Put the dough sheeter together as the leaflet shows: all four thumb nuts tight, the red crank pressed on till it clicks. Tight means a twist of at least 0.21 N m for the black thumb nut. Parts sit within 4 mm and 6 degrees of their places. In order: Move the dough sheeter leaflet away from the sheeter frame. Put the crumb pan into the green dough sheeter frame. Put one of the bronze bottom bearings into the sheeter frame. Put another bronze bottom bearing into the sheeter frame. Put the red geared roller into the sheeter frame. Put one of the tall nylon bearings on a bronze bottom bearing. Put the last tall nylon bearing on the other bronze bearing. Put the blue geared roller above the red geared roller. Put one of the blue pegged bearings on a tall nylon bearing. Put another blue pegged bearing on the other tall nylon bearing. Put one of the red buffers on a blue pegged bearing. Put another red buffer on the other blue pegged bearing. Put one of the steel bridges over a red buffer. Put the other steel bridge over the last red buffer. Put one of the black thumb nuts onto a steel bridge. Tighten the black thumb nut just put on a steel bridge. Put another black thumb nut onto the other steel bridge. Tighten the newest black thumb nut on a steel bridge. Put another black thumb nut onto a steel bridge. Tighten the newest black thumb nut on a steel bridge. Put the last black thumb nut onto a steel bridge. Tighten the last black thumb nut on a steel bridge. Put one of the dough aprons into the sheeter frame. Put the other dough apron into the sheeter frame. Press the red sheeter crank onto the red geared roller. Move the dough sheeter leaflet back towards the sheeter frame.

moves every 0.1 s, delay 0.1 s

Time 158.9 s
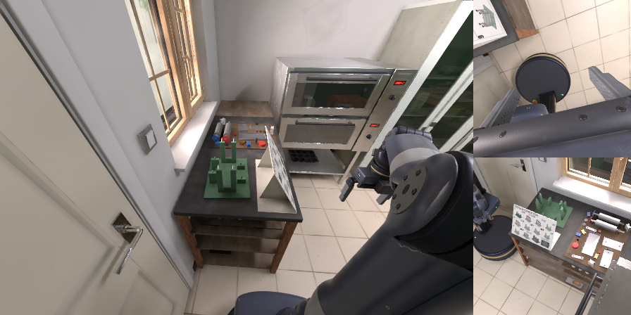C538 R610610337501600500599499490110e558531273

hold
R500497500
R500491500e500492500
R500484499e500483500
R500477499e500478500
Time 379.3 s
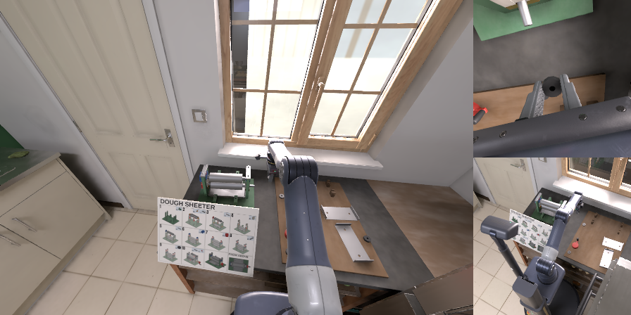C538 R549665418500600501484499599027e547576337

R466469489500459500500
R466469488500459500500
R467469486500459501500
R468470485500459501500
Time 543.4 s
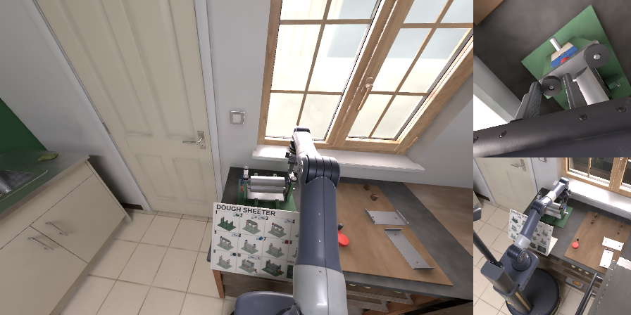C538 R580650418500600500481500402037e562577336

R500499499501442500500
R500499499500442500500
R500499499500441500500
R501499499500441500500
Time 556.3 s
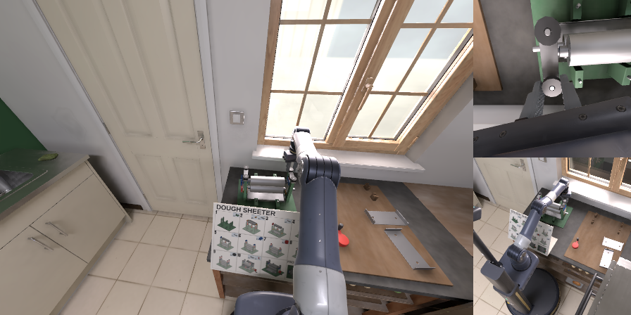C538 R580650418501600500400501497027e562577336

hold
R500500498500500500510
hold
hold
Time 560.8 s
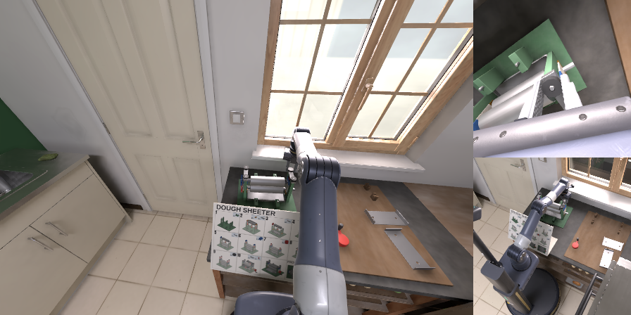C538 R580651418500600501586500449029e563577336

R500499498499548499500
R500499498500536500500
R500499498500529500500
R500499498500527500500
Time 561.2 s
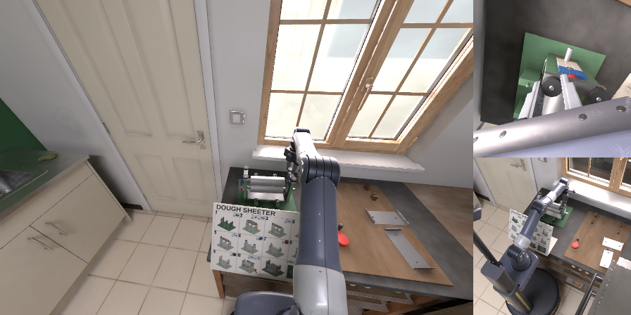C538 R580651418500600500538500408029e562577336

R500499498500527500500
R500499498500526500500
R501499499500527500500
R501499498500527500500
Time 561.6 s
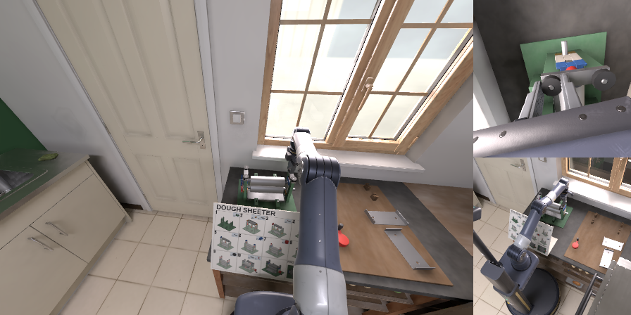C538 R580651418500600501500501400027e562577336

R501499498499527500504
R501499498499527500500
R501499498500527500500
R501499498500527500500
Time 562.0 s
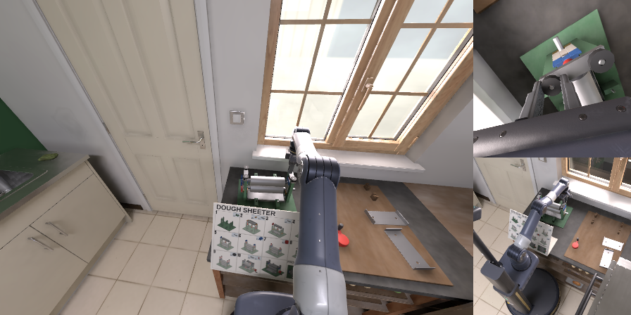C538 R580651418500600500462500407028e563577336

R501499498500521500500
R501499498499511500490
hold
hold
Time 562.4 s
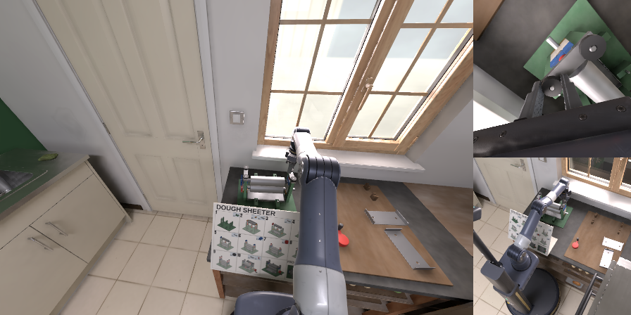C538 R580651418500600500442500419029e563578336

R500499498500501500500
hold
hold
R500499498500509500500
R500499498500517500500
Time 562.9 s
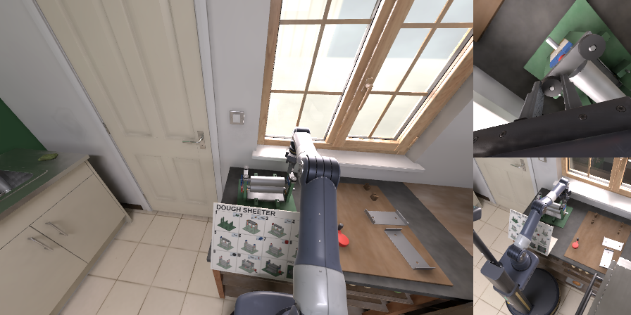C538 R580651418500600500438500421029e563577336

R500499498500520500500
R500499498500520500500
R500499498500513500500
hold
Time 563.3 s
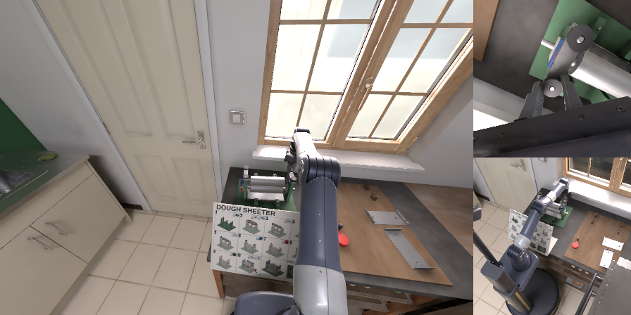C538 R580651418500600501421501439029e563577336

hold
R500499499500509500500
R500499499500517500500
R500499499500520500500
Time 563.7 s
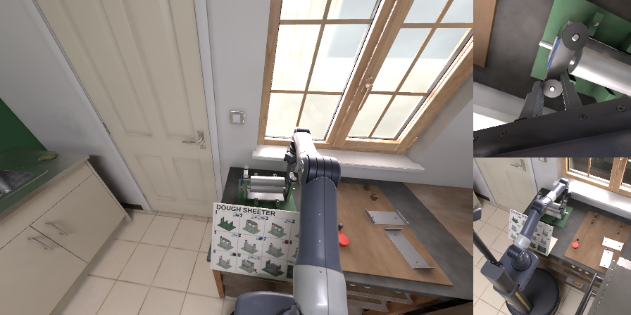C538 R580651418500600500414500450028e563577336

R500499499500518500500
R500499499500511500500
R500499499500506500504
hold
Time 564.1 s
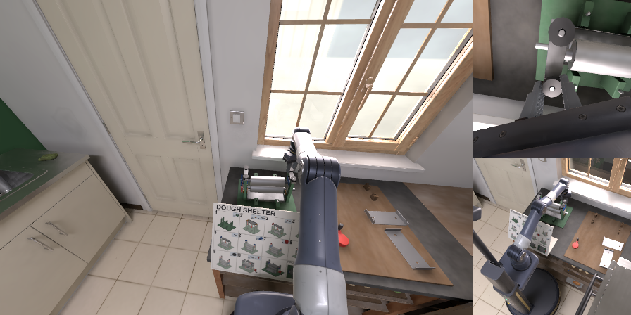C538 R580651418500600500407500464027e563577336

hold
hold
hold
R500499499500501500510
hold
